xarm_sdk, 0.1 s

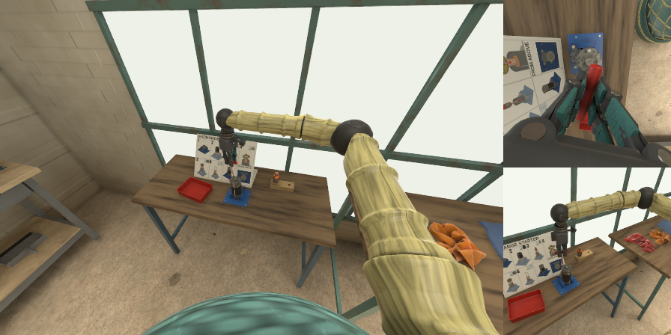R 832 31 283, 0 0 -100, -78 63 0, 14. Camera 135 -9 820, 76 -8 -64, -10 -99 0
arm.set_servo_cartesian([831.8, 30.7, 282.9, -179.9, -0.1, -129.1])
arm.set_gripper_position(106)

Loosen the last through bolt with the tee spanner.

arm.set_servo_cartesian([831.8, 30.6, 283.7, -180.0, -0.1, -155.1])
arm.set_gripper_position(0)
